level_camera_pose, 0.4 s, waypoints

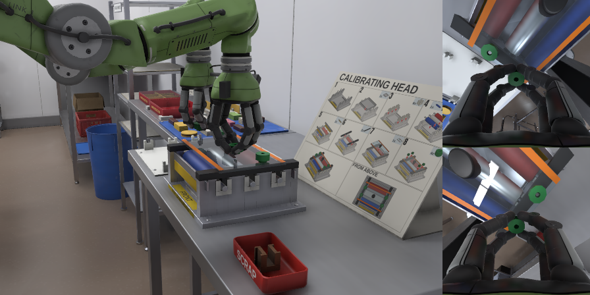R 28 242 878, 0 100 0, 86 0 -51, 3, tips 19 -9 146, 18 10 145, -18 9 145, -18 -8 145. L -53 242 1082, 0 100 0, -51 0 -86, 0, tips 19 8 145, 18 -8 145, -18 -8 145, -18 8 145. Base. Camera 381, 0 27 96, 100 0 0
R507561470500600500586500449003t500500500i500500500m500500500r500500500 L487561520500600500449500414000t500500500i500500500m500500500r500500500 B500500500

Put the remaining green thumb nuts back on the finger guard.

R507561469500600500585500448000t500502499i500498499m500498499r500502499 Lt500499499i500503498m500503498r500496498
